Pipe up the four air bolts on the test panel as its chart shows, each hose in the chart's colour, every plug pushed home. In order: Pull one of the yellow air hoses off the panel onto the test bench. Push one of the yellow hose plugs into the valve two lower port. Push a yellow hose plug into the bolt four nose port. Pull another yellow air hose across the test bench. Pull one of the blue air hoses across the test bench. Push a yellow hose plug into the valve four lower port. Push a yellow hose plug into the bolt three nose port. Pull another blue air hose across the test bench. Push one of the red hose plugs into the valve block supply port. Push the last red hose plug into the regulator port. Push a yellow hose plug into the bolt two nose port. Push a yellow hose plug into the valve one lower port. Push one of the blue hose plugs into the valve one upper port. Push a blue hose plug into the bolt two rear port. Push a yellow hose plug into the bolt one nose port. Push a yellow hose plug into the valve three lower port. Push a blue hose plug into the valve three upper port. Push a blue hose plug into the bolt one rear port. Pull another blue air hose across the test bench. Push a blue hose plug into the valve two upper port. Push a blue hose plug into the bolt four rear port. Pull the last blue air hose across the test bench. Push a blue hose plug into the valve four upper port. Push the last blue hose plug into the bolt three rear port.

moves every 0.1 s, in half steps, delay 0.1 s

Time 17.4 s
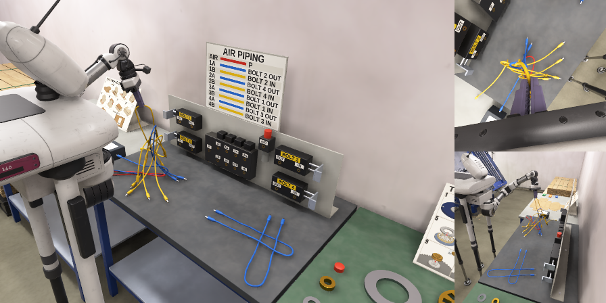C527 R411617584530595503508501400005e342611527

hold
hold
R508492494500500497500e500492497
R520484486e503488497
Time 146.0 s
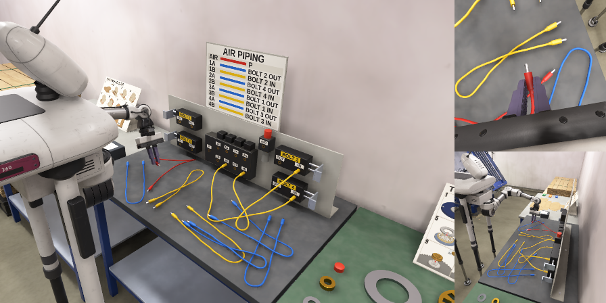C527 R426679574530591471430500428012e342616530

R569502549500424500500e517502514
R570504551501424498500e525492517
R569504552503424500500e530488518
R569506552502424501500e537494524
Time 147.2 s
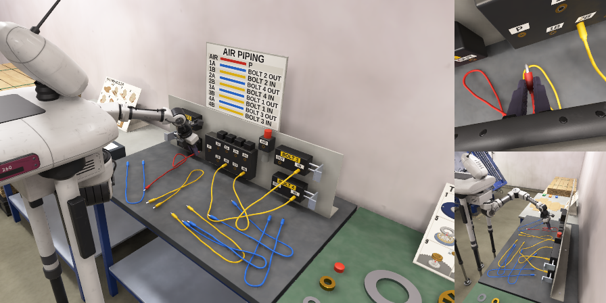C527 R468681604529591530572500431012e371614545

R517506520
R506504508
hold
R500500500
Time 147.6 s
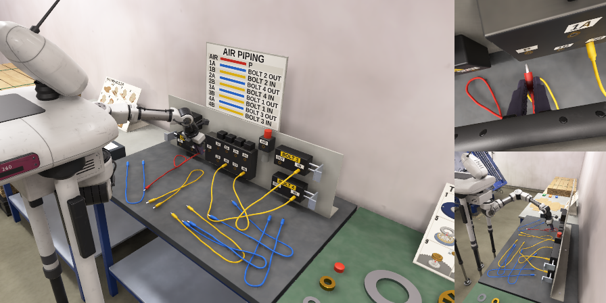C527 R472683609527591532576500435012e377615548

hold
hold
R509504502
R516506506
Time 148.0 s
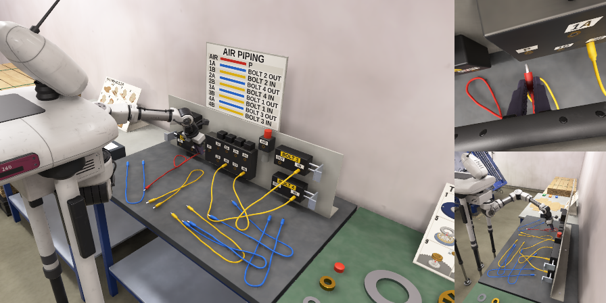C527 R472683609527591532576500435012e377615548

R522508511500498500500
R524508515
R521506516
R515502516
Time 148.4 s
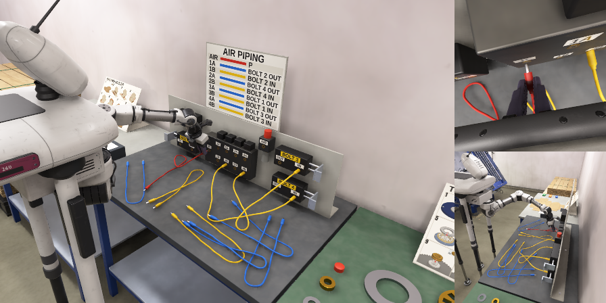C527 R476684612527591532576500435012e382618549

R515500516
R515500516
hold
hold
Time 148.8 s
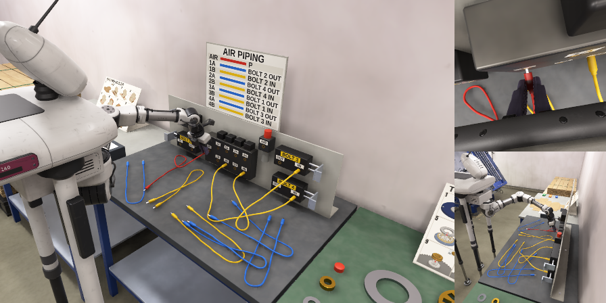C527 R478684613526592531576500435012e385619550

R511500512501500498500
R509498511499502502500
R508498509496500505500
R506498508493500505500e524498503
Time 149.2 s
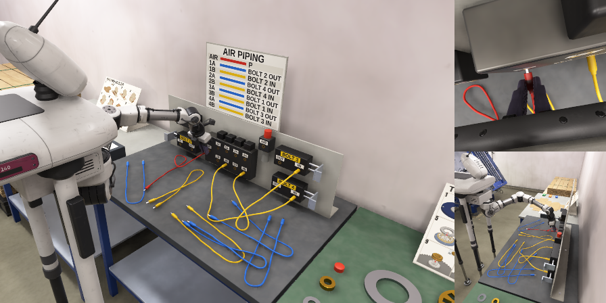C527 R478684613524593528576500435012e386619551

R508498509495500503500
hold
R508500509
hold
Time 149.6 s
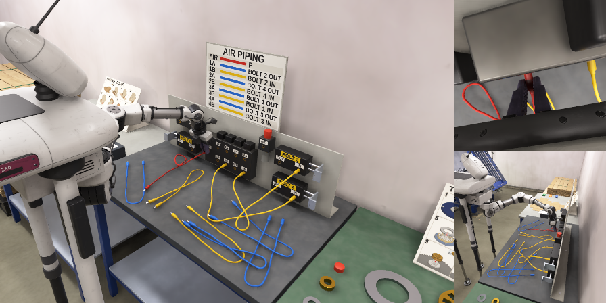C527 R478684613520595524576500435012e390619551

hold
hold
R506502508507500495500
R506502508511500491500
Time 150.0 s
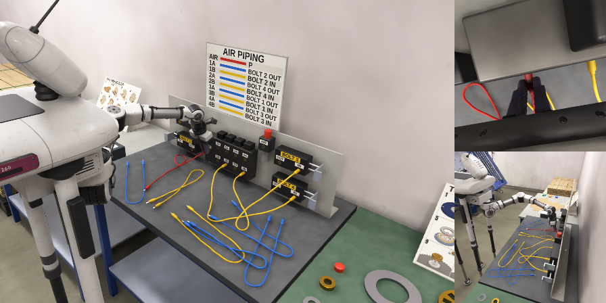C527 R478684613520595524576500435012e390619551

R505504507513500488500
R505504507517500486500
R505506507517500486500
R505506507515500486500
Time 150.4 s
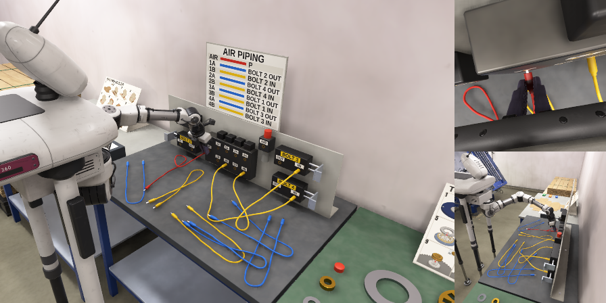C527 R478684613526591531576500435012e385619550

R506506508511500491500e483498496
Re496500499
R508506509
R506506508503500497500
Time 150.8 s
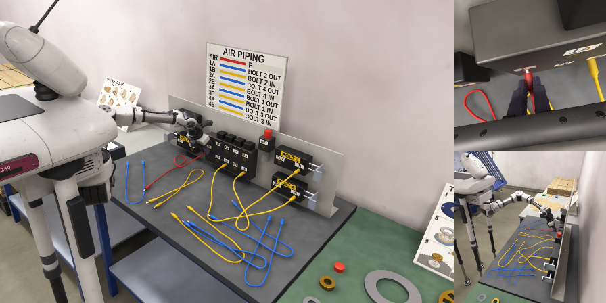C527 R478684613531587537576501435012e381618550

hold
hold
R503506505
R500506500
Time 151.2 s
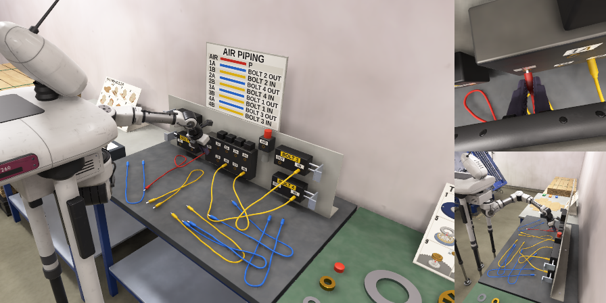C527 R478684613532587537576500435012e381618549

R491504492501500498500
R482502484499500502500e482488493
R473498479493500505500e484482491
R466494475489500509500
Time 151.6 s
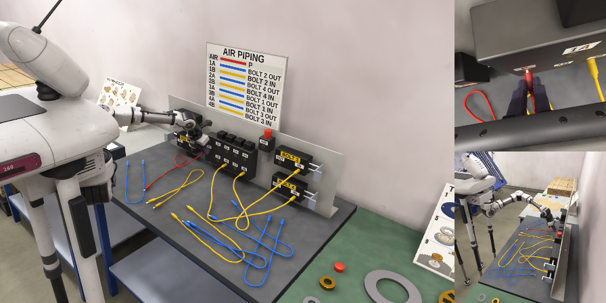C527 R478684613533586538576500435012e379617549

R474488488489500509500
R487494497492500506500
R496498499
hold
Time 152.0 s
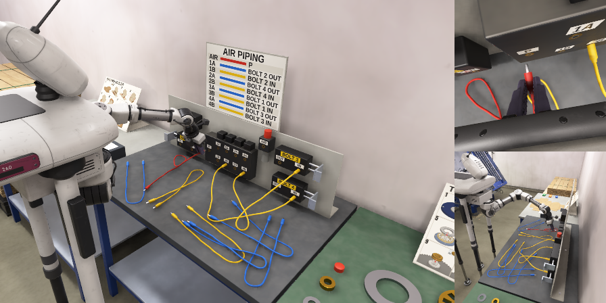C527 R472683610528590532576500435012e378615548

R498498499
hold
hold
R507504504
R516508506
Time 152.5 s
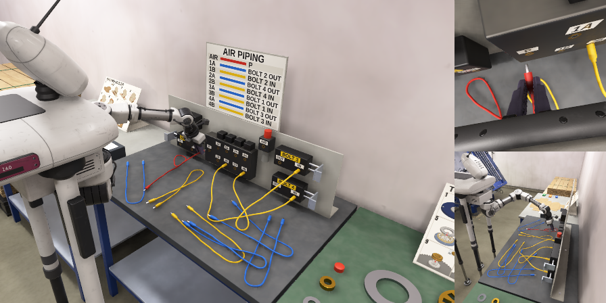C527 R472683610528590532576500435012e377615548

R521512510
R522510511
R521506513
R515502513
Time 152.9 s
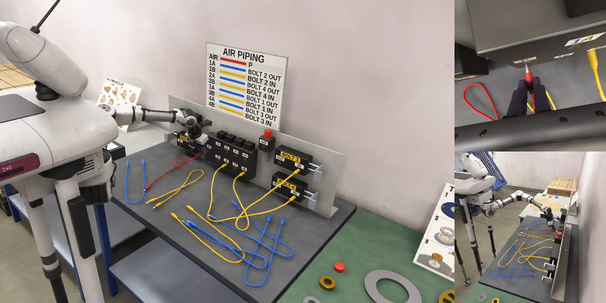C527 R476685612528591532576500435012e382617549

R517502517
R518502519
hold
hold
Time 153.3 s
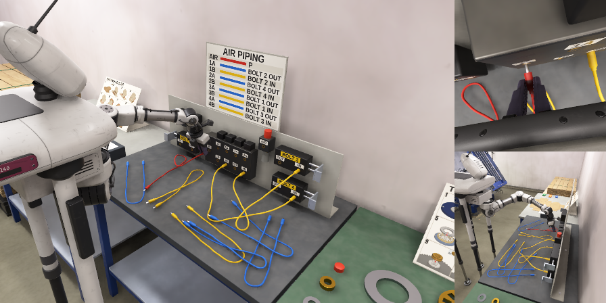C527 R476684612526592530576500435012e384618550

R515502516
R511502512
R505500504
R495500496e484490494
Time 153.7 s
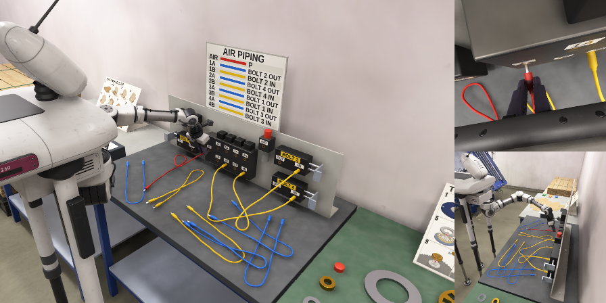C527 R476685612526591531576500435012e383618550

R488494492e481484491
R479490490500500500500
R481490494
R487494497
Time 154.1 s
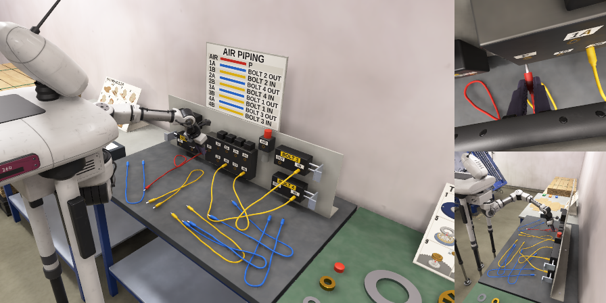C527 R474683610528590532576500435012e380616548

hold
R497498500
hold
hold
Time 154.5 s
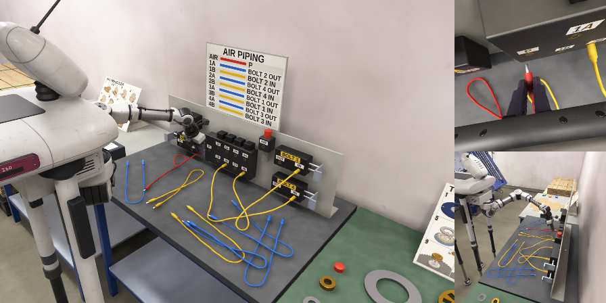C527 R472683610527591532576500435012e378615548

R508504499501500498500
R516506500504500495500
R519506503505500494500
R519504509
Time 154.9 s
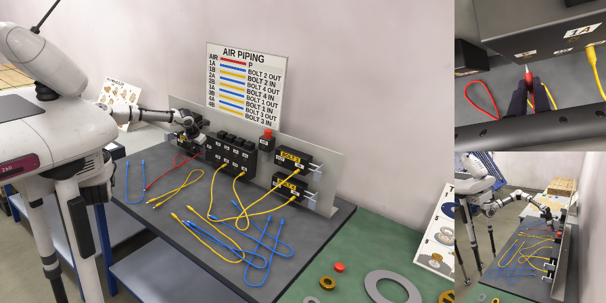C527 R474683610529589534576500435012e378616548

R516502512503500500500
R514502515
R511500512
R509498511
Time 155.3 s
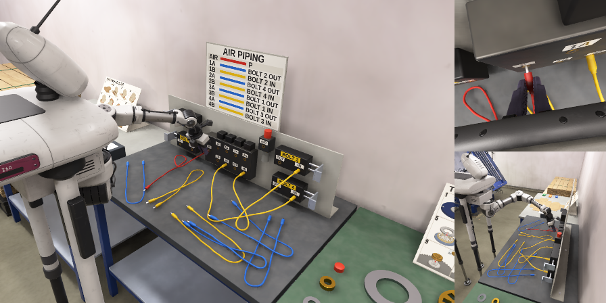C527 R477684612529589535576500435012e381617549

hold
hold
R508498509
R511498515
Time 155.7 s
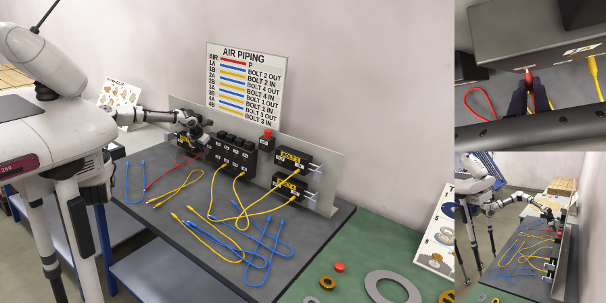C527 R478684613529589535576500435012e382618550

R514500517503500497500
R517500520
hold
hold
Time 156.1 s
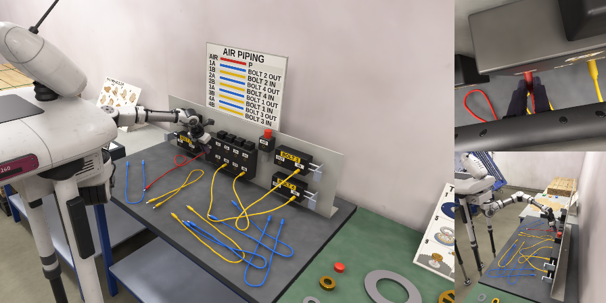C527 R479684614529590534576500435012e384619550

R508500509e498496499
R503500505e494492498
R500500500
R497500497
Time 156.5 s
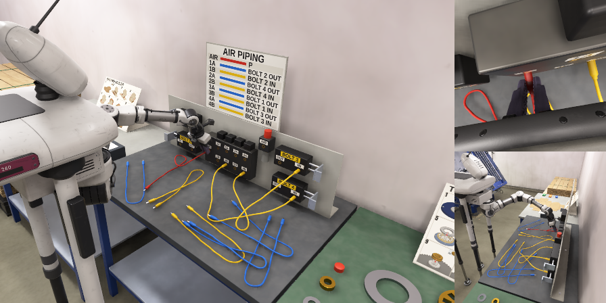C527 R479684614529589535576500435012e384618550

hold
hold
R498498496500500500511
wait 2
R497498497
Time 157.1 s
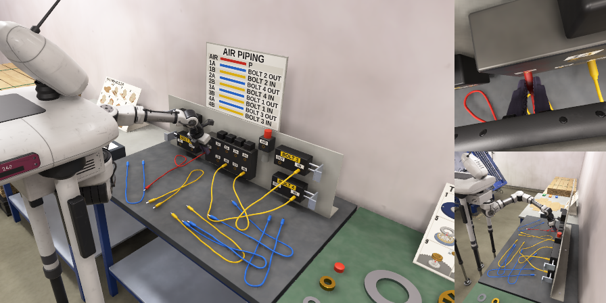C527 R479684614530588536576500435012e383618550

hold
hold
R500500500
R498492496
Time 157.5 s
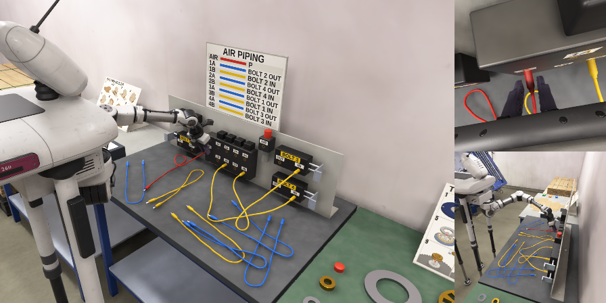C527 R478684614530588536576500435023e382618550

R492480491
R482464481500504500500
R471454472500510500500
R455458458500528500500e430482474
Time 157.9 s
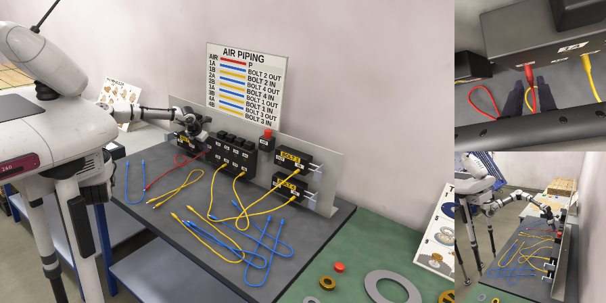C527 R475677610531588535574500432023e377614547

R441468446498546499500e414498470
R435482446498562499500e407528472
R439494452498572499500e418554479
R451508468498578499500e447568491
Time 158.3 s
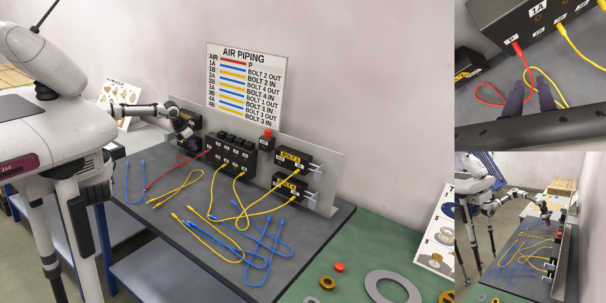C527 R463672600541588522546501411023e363615542

R462516483500580497500e476572503
R465524485497580497500e495566509
R459530480498578499500e501560508
R453532472498578499500e505550507
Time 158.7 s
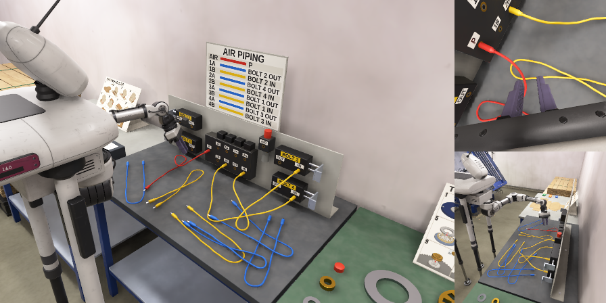C527 R453677595547588491481500402023e355633542

R447530467498578499500e503538505
R444522464498578499500
R442516463498580499500
R442518463498580499500e510512506
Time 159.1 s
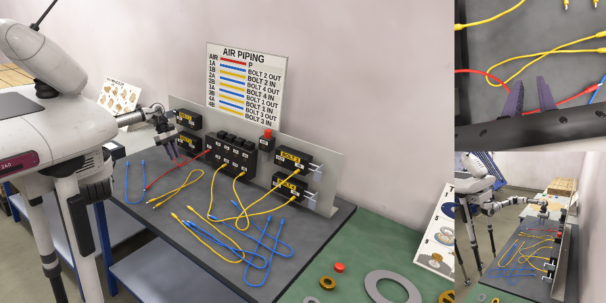C527 R442681588537587468436500423023e356638543

R442514466500578500500e509502505
R441512464500578500500
R441512464500578500500
R441514464499578502500e504412495
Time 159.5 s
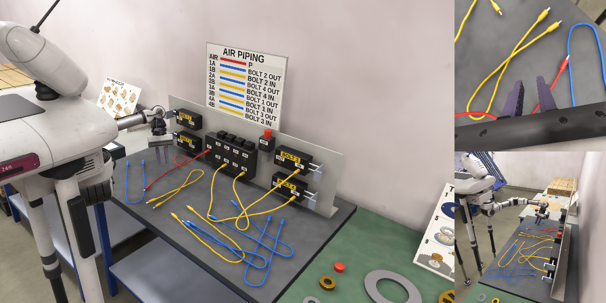C527 R429685580514587453404501472023e358641544

R442516466499574502500e505382494
R447522467500560500500e496428489
R460534467498544499500e487484491
R476534476499524502500e487506494
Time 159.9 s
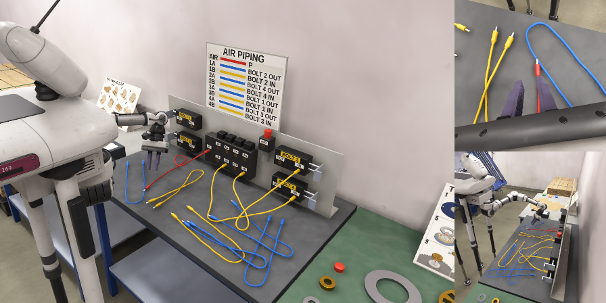C527 R418689573489587451402500522023e357626543

R490526484500508500500e491512498
R498514490500502500500e494504498
hold
hold
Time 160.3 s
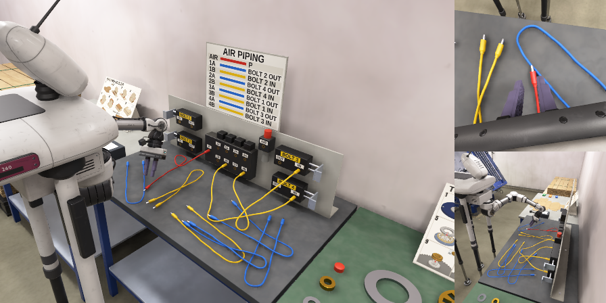C527 R416694570486586452404500529023e355627542

hold
R499512502
R499526502500502500500
R497542500500504500500
R498554499500506500500e502526504
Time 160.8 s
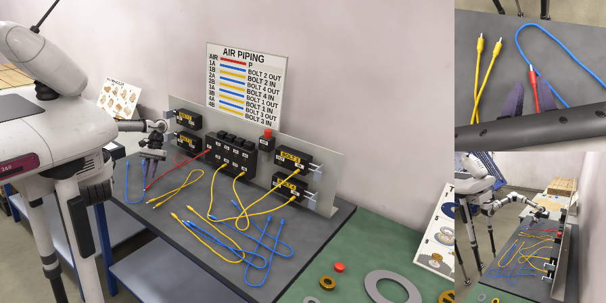C527 R416697570485586452404500529023e355629542

R498550496e503518503
R497540492
R497526492
R497514492
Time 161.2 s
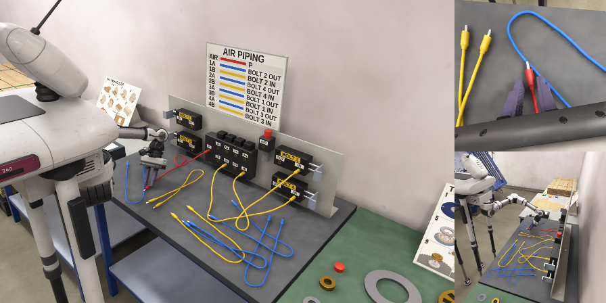C527 R415707569484586452405500532023e356634543

R498508496
R498508496500500500477
hold
hold
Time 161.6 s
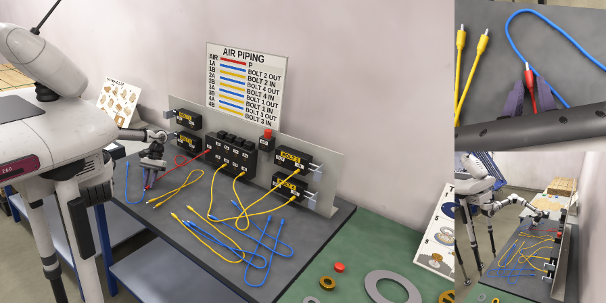C527 R415708568483587453405499532023e355634542

hold
hold
R497506497500500500500
hold
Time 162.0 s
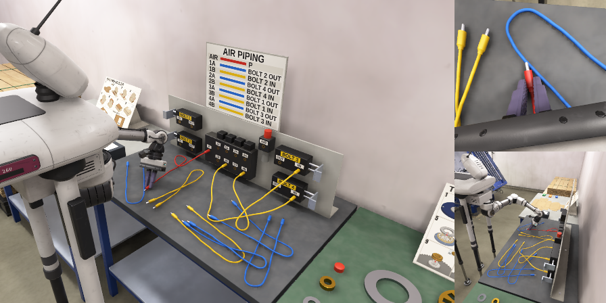C527 R415708568484587453405500532012e355634542

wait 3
R499498502
R502488504500498500500
R514468502500490500500
R526454491500480500500e503474500
